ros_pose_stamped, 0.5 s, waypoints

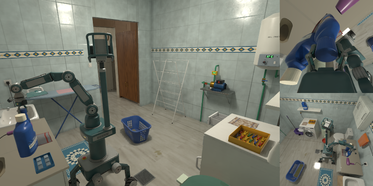R 521 -90 1091, 0 -1 -100, -72 -70 1, 50. Base. Camera 516 1332 1553, -61 -74 -29, -76 65 -2
pose: {position: {x: 0.5208, y: -0.0896, z: 1.0906}, orientation: {x: 0.921, y: -0.389, z: 0.003, w: 0.005}}
gripper: {position: 0.0497}
base: {forward: 0.0000, left: 0.0000, turn_left: 0.000}

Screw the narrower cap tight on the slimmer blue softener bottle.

pose: {position: {x: 0.5191, y: -0.0888, z: 1.0632}, orientation: {x: 0.915, y: -0.404, z: -0.009, w: 0.003}}
gripper: {position: 0.0399}
base: {forward: -0.0001, left: 0.0001, turn_left: 0.000}
